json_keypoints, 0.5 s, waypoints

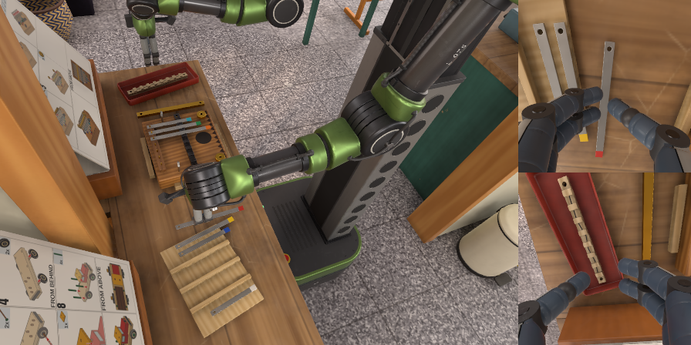R 527 -344 147, 0 0 -100, -1 100 0, 28, tips 0 -23 145, 12 22 147, -12 22 147. L 520 148 49, 0 0 -100, 1 -100 0, 5, tips 0 12 146, 12 -10 146, -12 -11 147. Base. Camera 618 556 808, -30 -51 -81, -92 36 12
{"right": {"points": [526.8, -344.2, 266.8, 526.8, -368.0, 146.8, 526.4, -320.1, 146.8], "thumb": [0.0, -23.3, 145.2], "index": [11.5, 21.9, 146.7], "middle": [-11.5, 21.6, 146.7]}, "left": {"points": [519.8, 148.1, 169.0, 519.8, 135.4, 49.0, 519.6, 160.5, 49.0], "thumb": [0.0, 11.7, 145.7], "index": [11.5, -10.3, 146.4], "middle": [-11.5, -10.6, 146.7]}, "base": [0.0, 0.0, 0.000]}

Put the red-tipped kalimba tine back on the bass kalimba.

{"right": {"points": [526.9, -344.1, 266.8, 526.9, -368.1, 146.8, 526.5, -319.9, 146.8], "thumb": [0.0, -23.0, 146.0], "index": [11.5, 22.0, 146.7], "middle": [-11.5, 21.7, 146.7]}, "left": {"points": [519.4, 148.0, 137.8, 519.4, 135.3, 17.8, 519.0, 160.5, 17.8], "thumb": [0.0, 12.0, 146.5], "index": [11.5, -10.4, 146.3], "middle": [-11.5, -11.0, 147.0]}, "base": [0.0, -0.1, 0.000]}
